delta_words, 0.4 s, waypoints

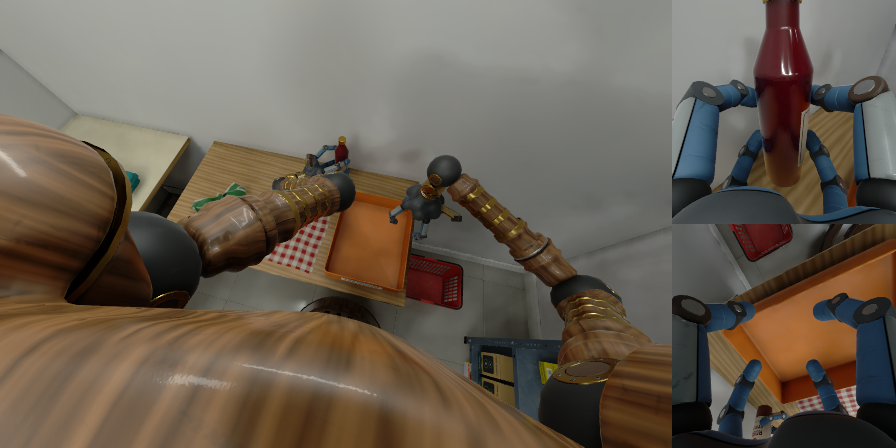R 277 775 376, 0 100 0, -99 0 -10, 99, tips 0 -60 179, 60 0 179, 0 60 179, -60 0 179. L 26 813 674, 88 1 47, 33 -71 -62, 73, tips 0 47 177, 45 -4 177, 3 -46 177, -45 3 178. Base. Camera 1779, 0 91 42, 100 0 0

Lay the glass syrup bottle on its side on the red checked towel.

R right 0 open 1t500501500i500500500m500500500r500500500 L left 3 up 32 near 17 tipaway 0 close 15t500478491i470516486m491531487r532489485 B500500500
